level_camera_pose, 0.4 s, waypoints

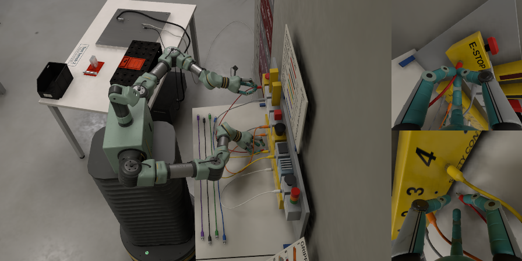R 156 1708 1213, 74 67 2, -67 74 -2, 28, tips 0 -22 147, 20 11 147, -19 11 147. L 151 1519 1467, 94 33 2, 33 -94 1, 2, tips 0 8 144, 8 -4 145, -8 -4 145. Base. Camera 2553, -8 78 62, 99 11 0
R539927553574567502433574498028t500500500i500500500m500500500 L538880617594533502533406501002t500500500i500500500m500500500 B500500500

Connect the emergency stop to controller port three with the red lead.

R542934553574567509434574492028i498498500m501499500 L538880617594533502533406501000t500490495i484508490m516508490
